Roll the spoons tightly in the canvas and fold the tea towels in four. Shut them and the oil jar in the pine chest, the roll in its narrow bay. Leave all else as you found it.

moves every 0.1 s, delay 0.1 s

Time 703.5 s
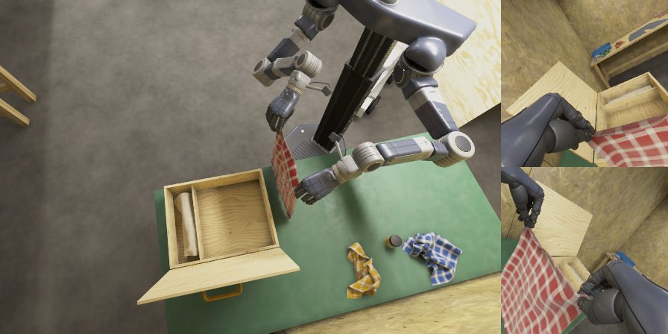C567 R528713374485593467439465429000t516548622i521557626m503554624r488547620l472552609e518729455 L543713315465593493582534546000t513453624i522448626m504447627r488457620l472451609e659689343

hold
R501503503 L501503502
R502508503 L503508503
R504513504 L505513504
R505516505 L506516505
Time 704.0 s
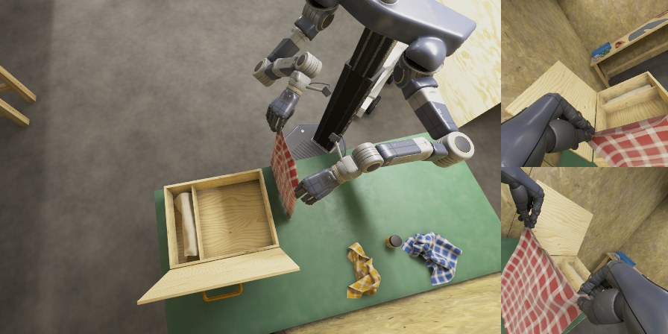C567 R529715374485593467439465429000t516548622i521557626m503554624r488547620l472552609e519731457 L543715315465593493582534546000t513453624i522448626m504447627r488457620l472451609e660691343

R507517505500500499500 L508516505500501499500
R510516504 L510515505
R512515505501500499500 L512514505500500499500e509505503
R513514505 L513514505
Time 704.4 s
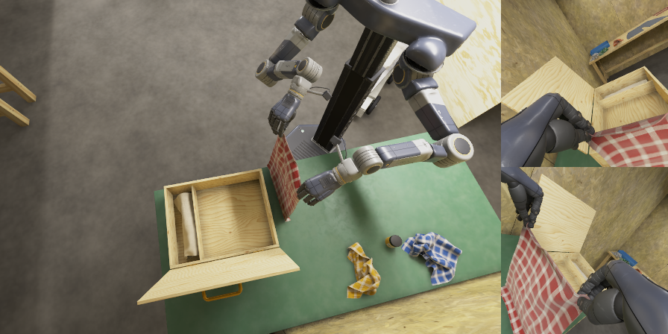C567 R531722376486593467439466429000t516548622i521557626m503554624r488547620l472552609e522736459 L547722316466594493582534545000t513453624i522448626m504447627r488457620l472451609e663695344

R514513505501500499500 L514513505500500499500
R515513505 L515513505501500499500
R515513505501500499500 L515513505501500499500
R515513505 L514513505
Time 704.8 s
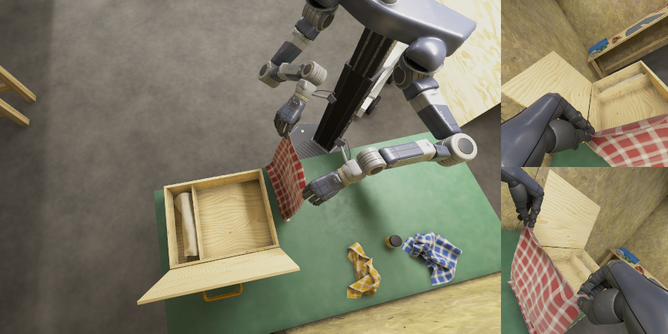C567 R538729377487594469438468428000t516548622i521557626m503554624r488547620l472552609e526740461 L553729318467594494583532546000t513453624i522448626m504447627r488457620l472451609e670699347

R514513505e505504503 L514512505500500499500
R514513505501500500500 L515513505
R514513505501500499500 L515512505500500499500
R515512505501500499500 L514512505501500498500e512503506
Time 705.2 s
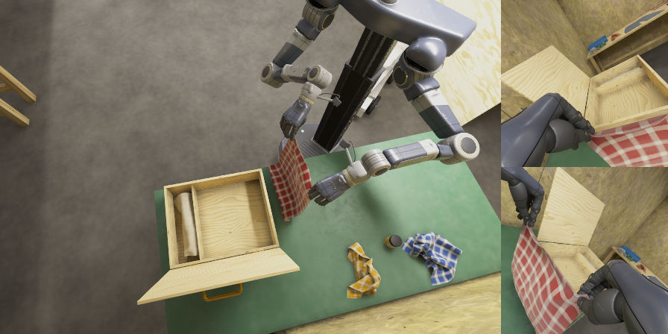C567 R545735379488595470438469428000t516548622i521557626m503554624r488547620l472552609e529743462 L560735320468595494583531546000t513453624i522448626m504447627r488457620l472451609e676702350

R515512505501500499500 L514512505e511502506
R515513505501500499500 L514512505e511504507
R515513506501500499500 L515513505500501499500
R514513506 L515513505501501499500
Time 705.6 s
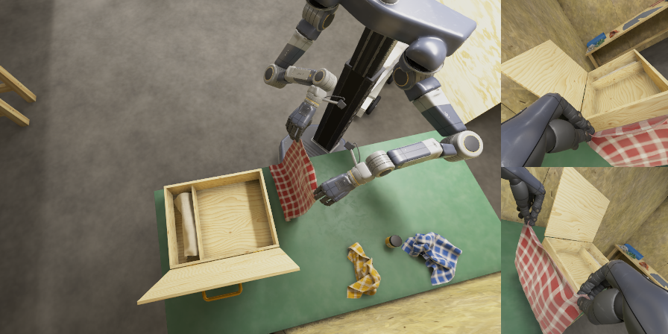C567 R550740380489595471437471428000t516548622i521557626m503554624r488547620l472552609e531745463 L565740321469595495583529547000t513453624i522448626m504447627r488457620l472451609e680703353

R514513505501500499500 L515512505501500498500
R515513505 L514512505
R515512505501500499500 L514513505500500499500
R515512505 L515512505
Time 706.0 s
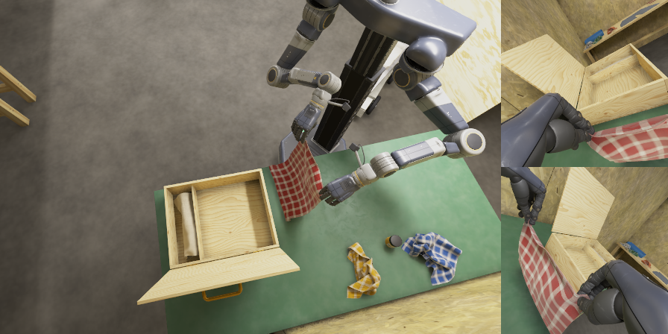C567 R557746382490596472437472427000t516548622i521557626m503554624r488547620l472552609e535748465 L572746323471596496584527547000t513453624i522448626m504447627r488457620l472451609e685706357

R514513505501500499500 L515512505501500499500
R515513506501500499500 L515512505501500498500
R515512506501500499500 L515511505
R515511505e504501499 L515511506500500499500e510500509
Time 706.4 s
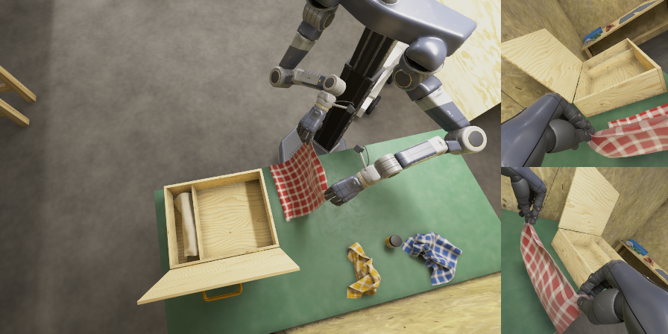C567 R564752384492596474437475427000t516548622i521557626m503554624r488547620l472552609e539750466 L579752325473596497585525547000t513453624i522448626m504447627r488457620l472451609e691709363

R516511505501500499500 L516511505501500499500
R516511505 L516511505501500498500
R516511505501500499500 L516511505
R516511506501500499500 L516510505500500499500
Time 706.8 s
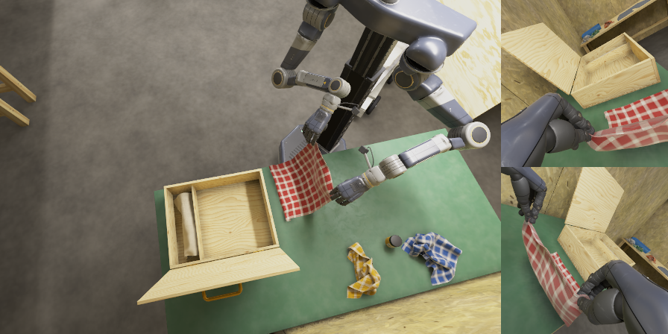C567 R570757385492597475436476427000t516548622i521557626m503554624r488547620l472552609e541751466 L585757326474597498585524547000t513453624i522448626m504447627r488457620l472451609e694709366

R516511506501500499500 L516511506501501498500
R515511505501500499500 L515510505
R512509504501500499500 L512508504
R508506504 L509506503500500499500
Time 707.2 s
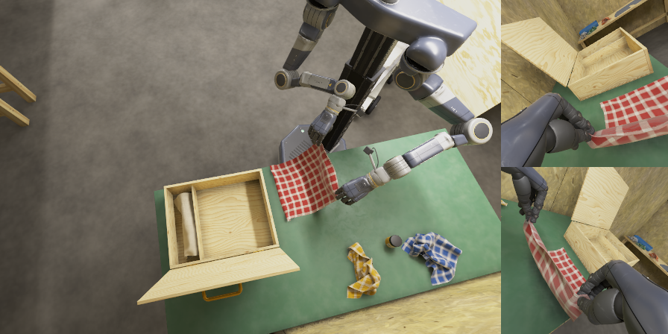C567 R578762387494597477436478426000t516548621i521557626m503554624r488547620l472552609e545752466 L593762328476597499586521547000t513453624i522448626m504447627r488457620l472451609e699710372

R504502503
R501500502 L501500502
hold
hold
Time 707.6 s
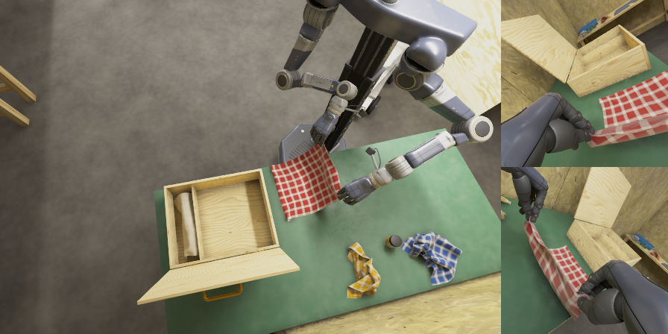C567 R580764388494597477436479426000t516548621i521557626m503554624r488547620l472552609e545752466 L595763328477597499586521547000t513453624i522448626m504447627r488457620l472451609e700710373

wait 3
R499500502
hold
R500499502
hold
hold
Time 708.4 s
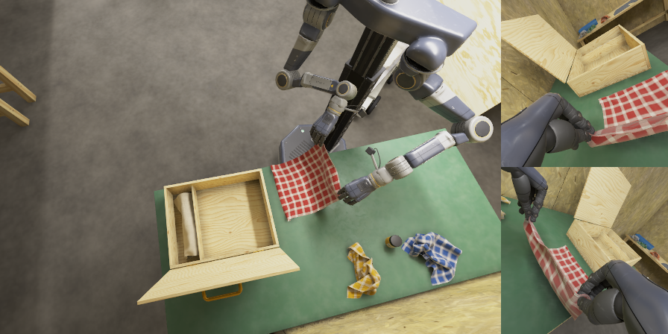C567 R579763388494597477436479426000t516548621i521557626m503554624r488547620l472552609e545752466 L595763328477597499586521547000t513453624i522448626m504447627r488457620l472451609e700710373

hold
B495503500
B484510500
L502499502 B472517500
B465522501
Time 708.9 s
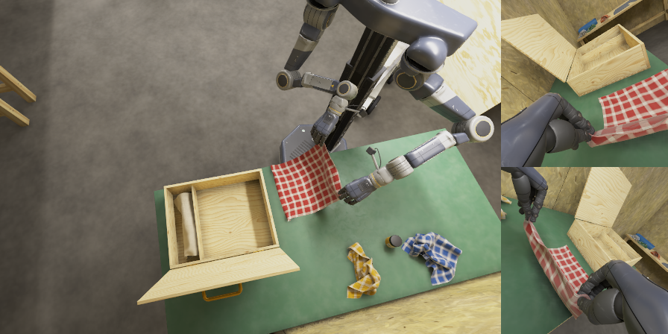C567 R581764388495597477436479426000t516548621i521557626m503554624r488547620l472552609e548752467 L596764329478597499586520547000t513453624i522448626m504447627r488457620l472451609e703710374

B465521501
B474516501
B489507500
hold
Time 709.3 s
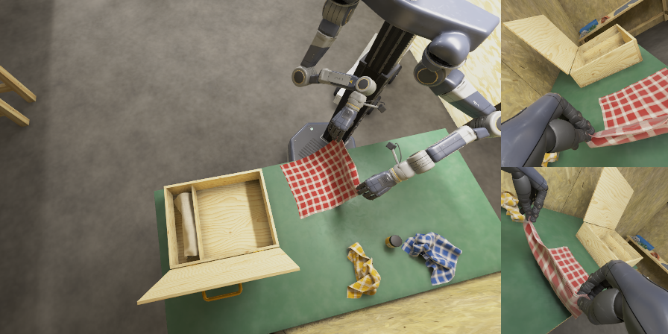C567 R601763393493597477437478426000t516548621i521557626m503554624r488547620l472552609e564752470 L617763334476597499585522547000t513453624i522448626m504447627r488457620l472451609e719710378

hold
hold
hold
hold
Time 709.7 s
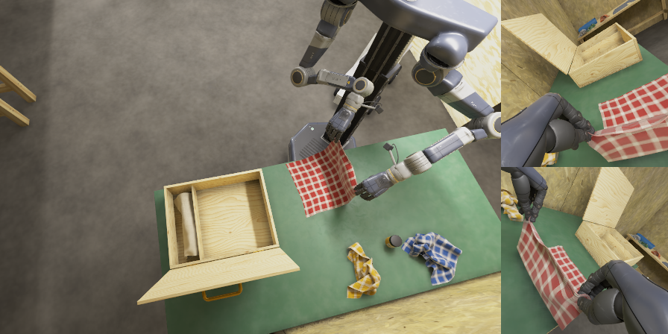C567 R597764392495597477436479426000t516548621i521557626m503554624r488547620l472552609e564752470 L612764333478597499586520547000t513453624i522448626m504447627r488457620l472451609e719710378

hold
hold
hold
hold
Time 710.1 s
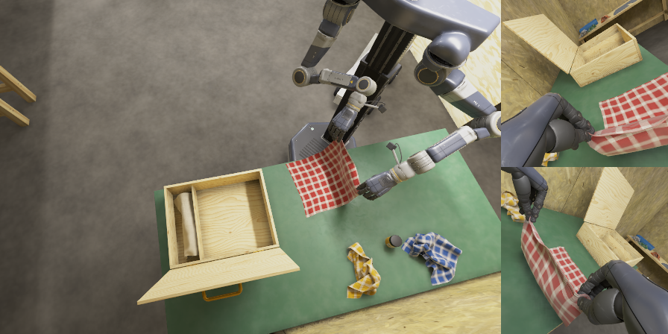C567 R599763393494597477436479426000t516548621i521557626m503554624r488547620l472552609e564752471 L615763333477597499586521547000t513453624i522448626m504447627r488457620l472451609e719710378

hold
R502499502
hold
hold
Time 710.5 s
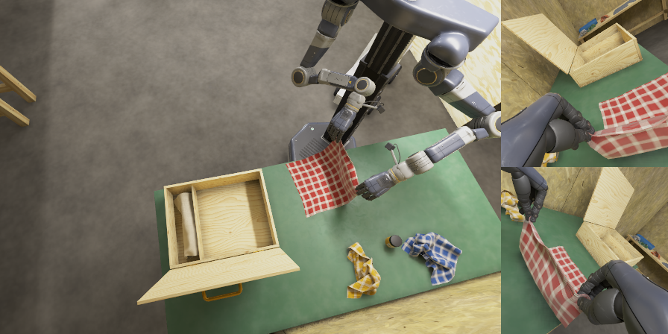C567 R599763393494597477436479426000t516548621i521557626m503554624r488547620l472552609e564752470 L614764333477597499586521547000t513453624i522448626m504447627r488457620l472451609e719710378

hold
R495500500 L496500500
R490500498500501500500 L492500499
R485501496501502499500 L488500497500501499500
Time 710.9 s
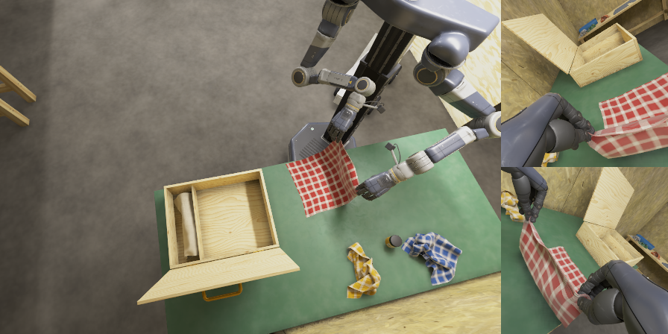C567 R598764392494597477436479426000t516548621i521557626m503554624r488547620l472552609e564752471 L613764333477597499586521547000t513453624i522448626m504447627r488457620l472451609e718711376

R482501494501502499500 L486501495501501498500
R480502493501502499500 L484501494
R479502493501502499500 L483501495500500499500
R479502493501502498500 L483502496500501499500
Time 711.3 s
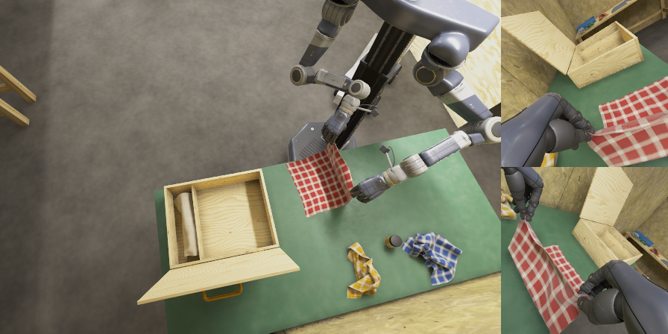C567 R591764389495598479434481427000t516548621i521557626m503554624r488547620l472552609e563752472 L608764331479598500586519547000t513453624i522448626m504447627r488457620l472451609e713711372

R480503494501502498500 L483502495501501498500
R480504494503503497500e492496498 L482503495502501496500
R480505494504504496500e491495495 L481504495502501495500t507465481
R479506494504504496500 L480506495502502495500
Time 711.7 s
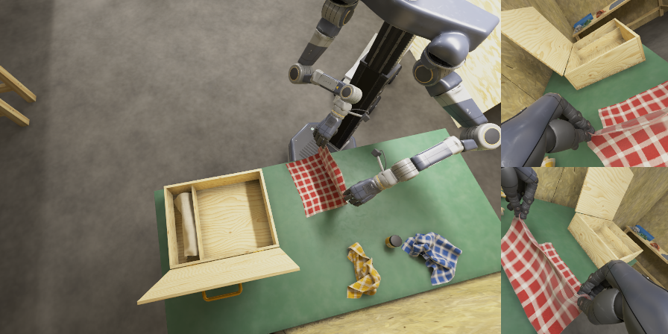C567 R582766386498598482431486429000t516548621i521557626m503554624r488547620l472552609e560752473 L600766328482598503588514546000t513453624i522448626m504447627r488457620l472451609e705711365

R480507495504504496500 L480507495503502494500e472494481
R481507495504504495500 L480507495503502494500e471492482
R482509495504503495500 L481508495502501494500
R482510495504503495500 L482510496502501494500
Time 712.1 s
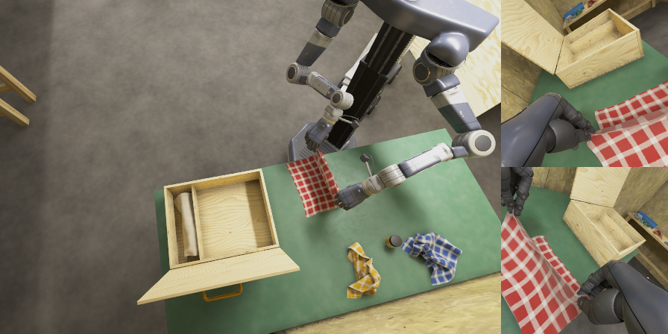C567 R573770383505599489425496434000t516548621i521557626m503554624r488547620l472552609e557750471 L591770325492599508590503544000t513452624i522448626m504447627r488457620l472451609e691708355

R482511496504503495500 L482511496502502495500
R482512496504503495500 L482512496502502495500
R483513496504503496500 L483513496502501494500
R484514496503503496500 L484513496502501494500
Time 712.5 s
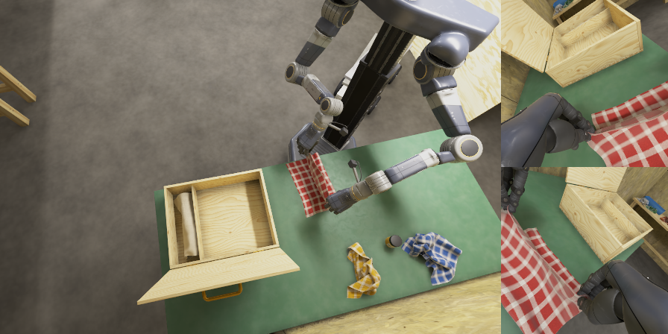C567 R565775380512599496423506437000t516548621i521557626m503554624r488547620l472552609e555748470 L583775323501599512591494541000t513452624i522448626m504447627r488457620l472451609e678708351

R485515496503503496500 L485514497502501495500
R485515497503502496500 L486515497502500496500
R487516497503501496500 L486516497501500496500
R487516497502502496500 L487516497501500496500
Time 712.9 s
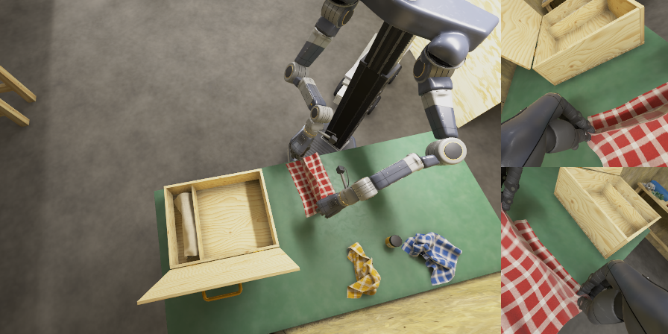C567 R559781378517599500421513440000t516548621i521557626m503554624r488547620l472552609e555748470 L578781321508599515590486540000t513452624i522448626m504447627r488457620l472451609e669710350

R487517497502502497500 L487516497501500496500e472503502
R488517498502501497500 L488517498501500496500e471503503
R489517498502500497500 L489517498501500497500e472505505
R491514499 L492514499501500498500
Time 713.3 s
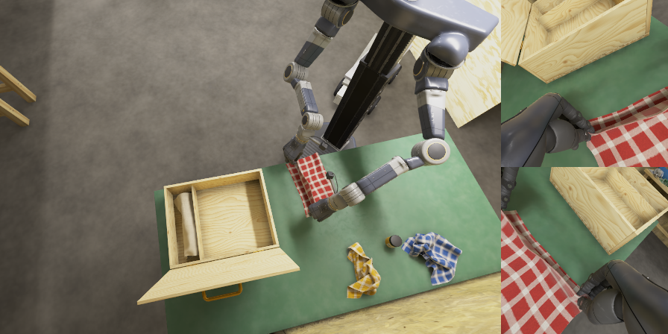C567 R554789377522597503421520442000t516548621i521557626m503554624r488547620l472552609e554747469 L572789319514597518590480540000t513452624i522448626m504447627r488457620l472451609e657711351

R495510499501500499500 L495510499
R498505500 L498504500
L500500501
hold
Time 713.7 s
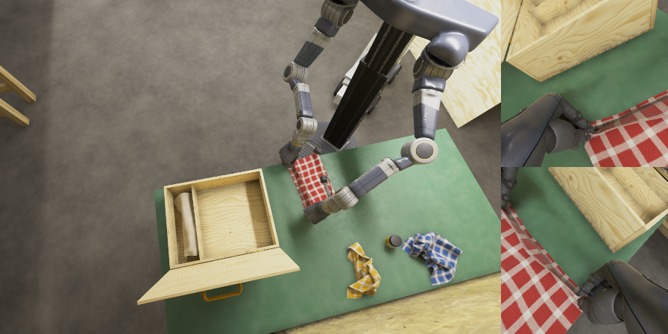C567 R551794376525597505422523442000t516548621i521557626m503554624r488547620l472552609e554746468 L570794318516597519589478539000t513452624i522448626m504447627r488457620l472451609e650713353

hold
hold
hold
L500499501500500499500
R501499501 L501498502
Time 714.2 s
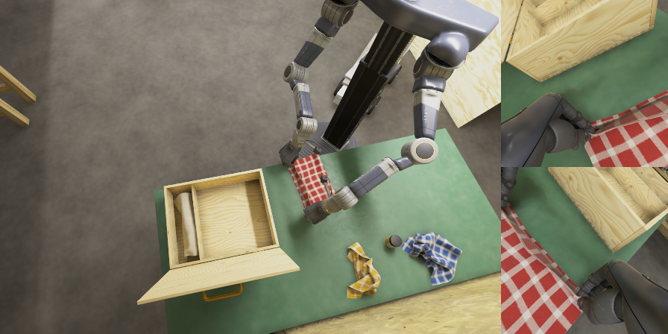C567 R551794376524597505421523443000t516548621i521557626m503554624r488547620l472552609e554746468 L570794318516597519589478540000t513452624i522448626m504447627r488457620l472451609e651713353

hold
hold
L500499501
hold
R501500501 L501499501
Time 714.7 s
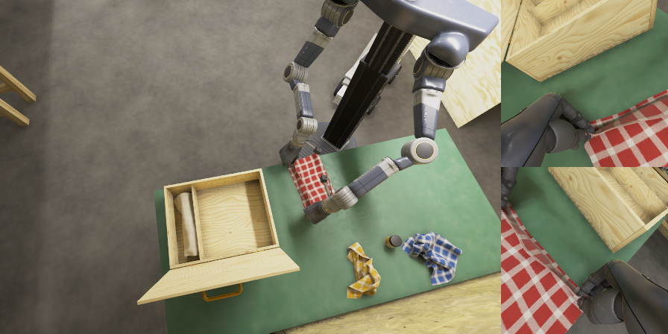C567 R551794376524597505421523443000t516548621i521557626m503554624r488547620l472552609e554746468 L570794318517597519589477540000t513452624i522448626m504447627r488457620l472451609e650713353

R503500501 L503499502 B501499500
R505499502 L506499502 B503498499
R507499502 L509499502500499500500 B506497498
R509500502500499500500 L510499502 B507496497
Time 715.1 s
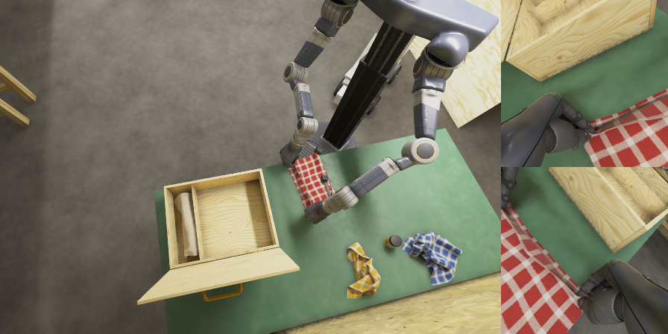C567 R552794376524597505421523443000t516548621i521557626m503554624r488547620l472552609e553747468 L570793318517597519589477539000t513452624i522448626m504447627r488457620l472451609e651713353

R511500502 L512500503 B508495497
R513500502 L515499503 B510494497
R516499503e500500499 L517498504500499500500 B511494497
R516499503500499500500 L518499504 B512493496
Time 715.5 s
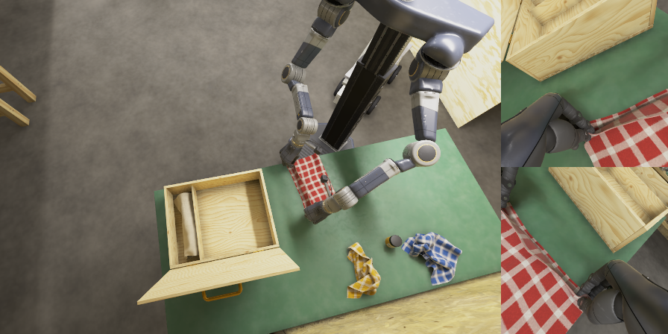C567 R552794376524597505421523443000t516548621i521557626m503554624r488547620l472552609e551747467 L570793318516597519589477539000t513452624i522448626m504447627r488457620l472451609e652714351

R516499503 L519500503500499500500 B513492496
R518500503500499500500 L520499503e518498499 B513492496
R518500503 L519499504 B513492495
R519499503500499499500 L520499504500499500500 B514492495
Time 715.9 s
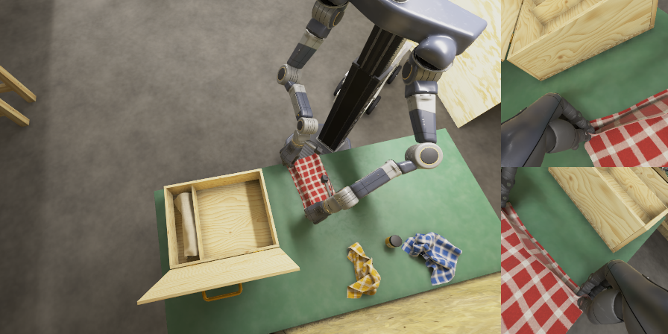C567 R552794376524597505421522443000t516548621i521557626m503554624r488547620l472552609e546748466 L570794318516597519589477540000t513452624i522448626m504447627r488457620l472451609e653714348

R519499503 L520499504 B514492495
R517500502500499500500 L520499503500499499500 B513492496
R516500502 L519499503 B512493496
R516499503500499500500 L517499503500499500500 B511493496
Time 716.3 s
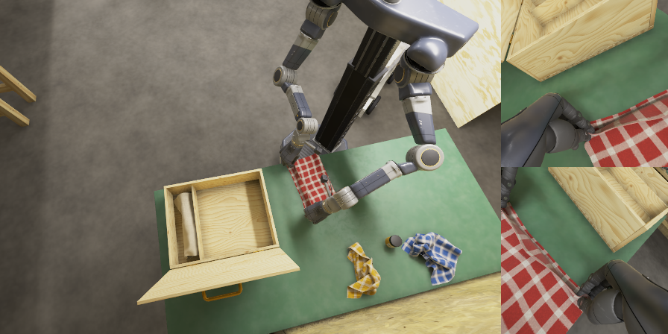C567 R552794376524597505421523443000t516548621i521557626m503554624r488547620l472552609e541749465 L570794318516597519589477540000t513452624i522448626m504447627r488457620l472451609e654714347

R515499503 L515499503 B511494496
R513499503500499500500 L514499503e510497501 B510494497
R510499502 L512499503 B508496498
R507500502 L509499502 B506496498
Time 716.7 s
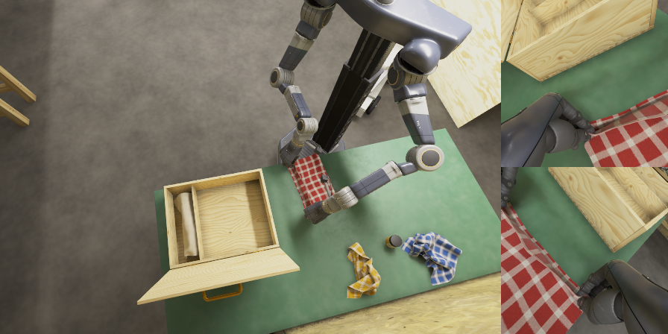C567 R552794376524597505421523443000t516548621i521557626m503554624r488547620l472552609e537749464 L570794318516597519589477539000t513452624i522448626m504447627r488457620l472451609e654713346

R507499502 L507499502500499500500 B504497498
R505499502 L505499502 B503498499
hold
hold
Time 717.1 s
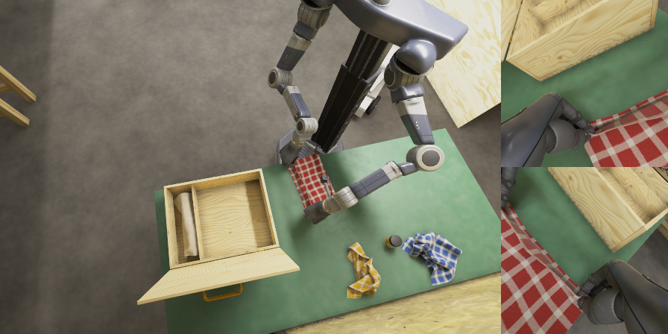C567 R551794376524597505421523443000t516548621i521557626m503554624r488547620l472552609e536749464 L570794318516597519589477540000t513452624i522448626m504447627r488457620l472451609e654713347

hold
hold
hold
R500500502501500499500 L500499501500500498500
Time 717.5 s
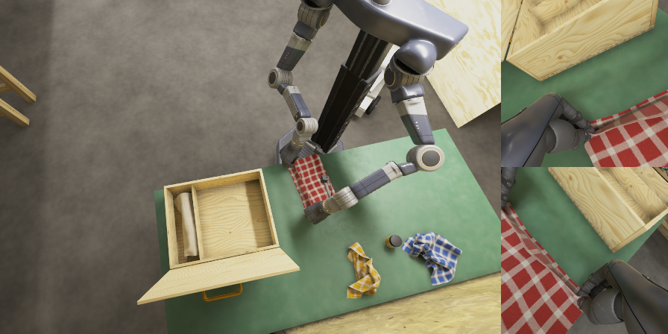C567 R552794376524597505421523443000t516548621i521557626m503554624r488547620l472552609e536749464 L570794318516597519589477540000t513452624i522448626m504447627r488457620l472451609e653713346

R500500502502501496500 L501500501501500496500
R500501501504501494500 L501501500503500493500
R500502501506502491500 L501502499504500490500
R499502502507502490500 L500502500504500489500
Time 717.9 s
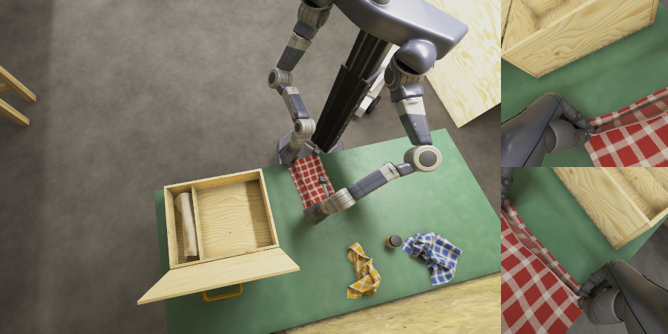C567 R552794376531595509422530445000t516549621i521557626m503554624r488547620l472552609e535749463 L571794318524595522587469539000t513452624i522448626m504447627r488457620l472451609e650712345

R499502502507502490500 L499501500505500489500
R499501501507502489500 L500501499505500488500
R499502502507502489500 L500501500505500488500
R499501502506502491500 L499501500504500490500
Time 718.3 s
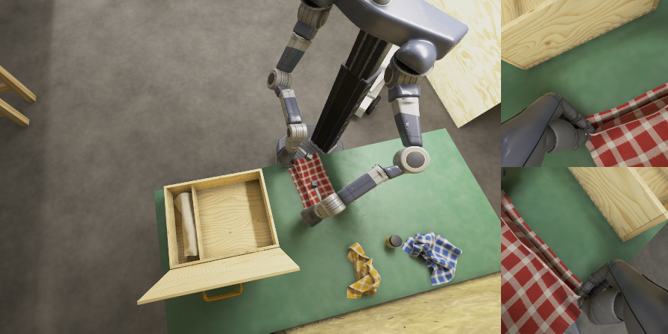C567 R552795376546587518427548452000t516549621i521557626m503554624r488547620l472552609e534747459 L571795318540587529580451536000t513452624i522448626m504447627r488457620l472451609e639710343

R499501502504502493500 L499501500503500492500
R500500502502501496500 L500500500501500495500
R500500502 L501499501
hold
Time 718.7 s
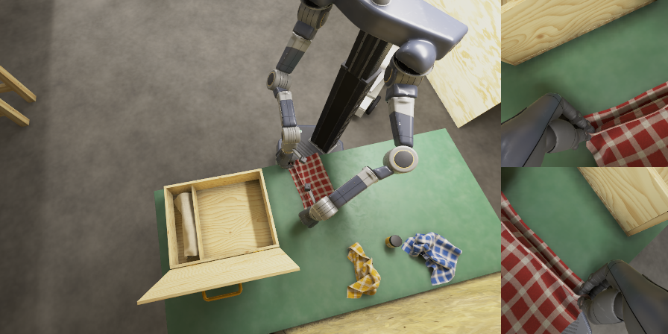C567 R552795376554581521431557456000t516549621i521557626m503554624r488547620l472552609e534745456 L571796318548581533575442534000t513452624i522448626m504447627r488457620l472451609e630710343

hold
hold
R503495503499499503500 L503494501499500503500
R506489504497498506500 L507488503497500506500e523493497
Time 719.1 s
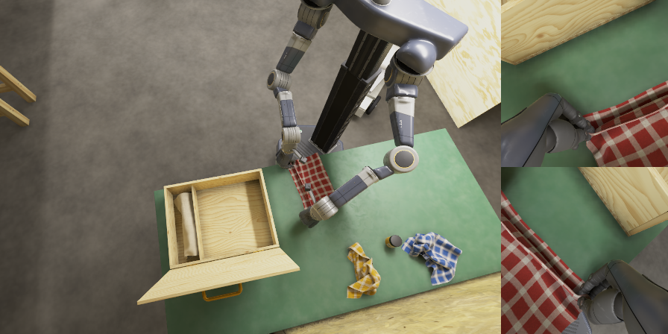C567 R552795376554582521431557456000t516549621i521557626m503554624r488547620l472552609e534745456 L571795318548582533575443534000t513452624i522448626m504447627r488457620l472451609e630710343

R511483506495497509500 L512482504495500509500e538490498
R515478507493496511500 L516478506494500512500e547492501
R517477508493495511500 L518476507494500513500e549494505
R517478508493496510500 L518476507495499512500e546495509
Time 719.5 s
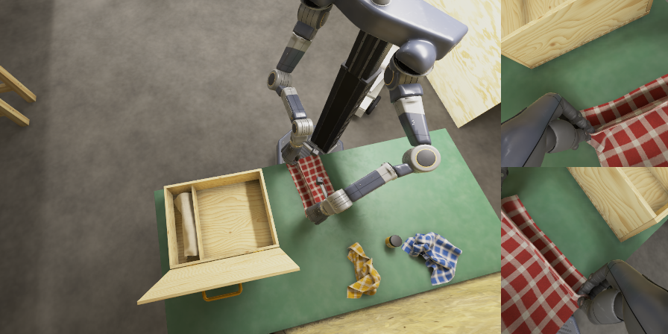C567 R557788378540590516426543448000t516549621i521557626m503554624r488547620l472552609e535747458 L576788319535590527582457537000t513452624i522448626m504447627r488457620l472451609e645706342

R517479508493496509500 L518477506495499511500e542497512
R518480508494496508500 L519479506495499510500e540496514
R519481508494496508500 L520480507496499510500
R520482509494497508500 L521481508496499510500
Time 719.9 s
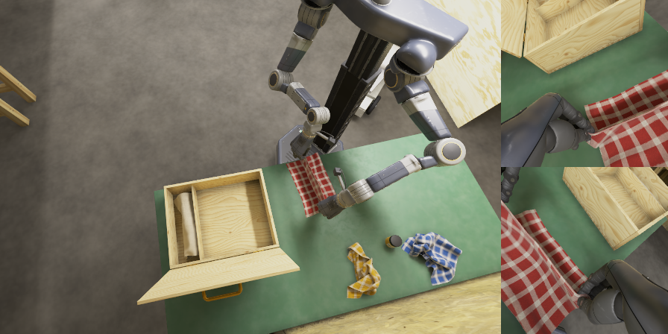C567 R564779380527596509425527440000t516549621i521557626m503554624r488547620l472552609e536748459 L583779321520596520587473541000t513452624i522448626m504447627r488457620l472451609e665704347

R521484509494497507500 L522482508496499509500
R521485509495497506500e502498494 L523483508496499508500
R521486509495497506500e502497492 L523484509496499507500
R521486509495497506500 L523485509497500507500
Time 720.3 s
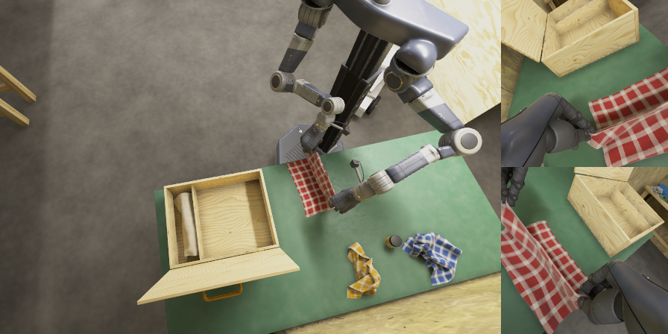C567 R573772383517599501425513435000t516549621i521557626m503554624r488547620l472552609e538748458 L592772324507599515589487543000t513452624i522448626m504447627r488457620l472451609e680704357

R521487509496497505500 L524486508497500507500
R521488508496497505500 L523487508497499507500e525500529
R517490507496497504500 L519489507497499505500
R512493506497498503500 L514492505498500503500
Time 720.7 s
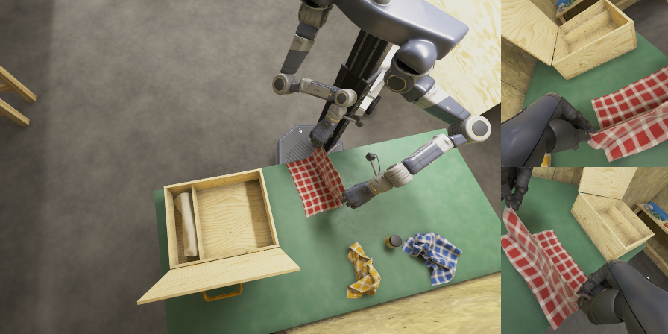C567 R582767386509599495427503431000t516549621i521557626m503554624r488547620l472552609e541746454 L602767327498599510590497544000t513452624i522448626m504447627r488457620l472451609e692705369

R506496504 L506495503499500502500
hold
hold
L500498501
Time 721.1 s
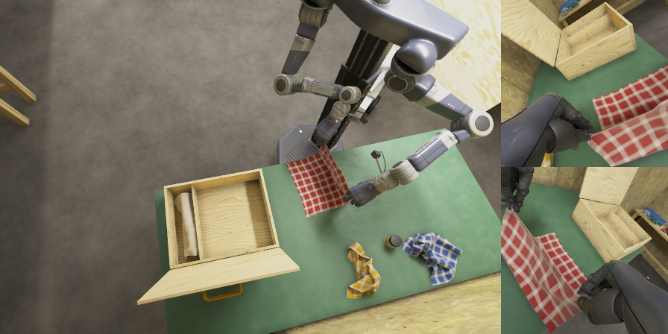C567 R584765387507599493428500430000t516549621i521557626m503554624r488547620l472552609e542746453 L604766328496599509590500544000t513452624i522448626m504447627r488457620l472451609e696705374

hold
hold
R496503500501500499500 L496501499500500500500
R491506498502501498500 L492504498501500498500
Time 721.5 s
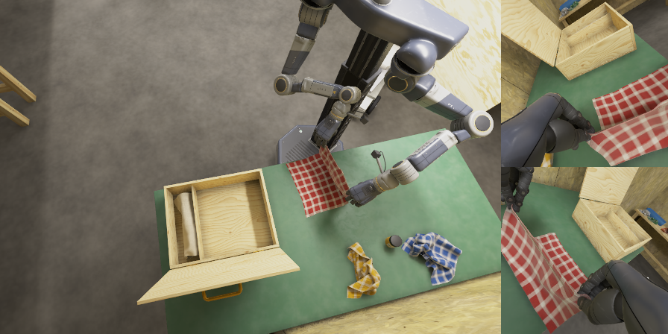C567 R583766387508599493428501430000t516549621i521557626m503554624r488547620l472552609e542746453 L604766328496599510590499544000t513452624i522448626m504447627r488457620l472451609e695705373

R485509496504501496500 L486508496502501496500
R482511495505502495500 L483510495502501495500
R481513495505502494500 L481511495502501494500
R480513495505502494500 L482511495502501494500
